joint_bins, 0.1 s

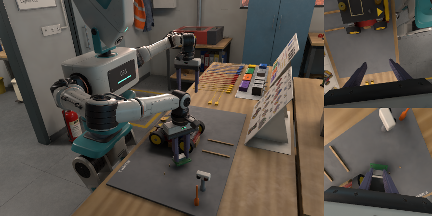R joints 98 28 -105 99 -85 78 -71, 454 -99 48, 0 0 -100, -63 -77 0, 35. L joints 116 71 -97 126 107 -99 145, 340 294 176, 0 0 -100, -100 1 0, 84. Torso joints 367. Base. Camera 732 -789 658, -41 79 -46, 90 43 -5

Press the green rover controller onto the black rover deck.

134 127 134 129 134 135 126 1 128 128 128 128 128 128 128 168 128 128 128 128
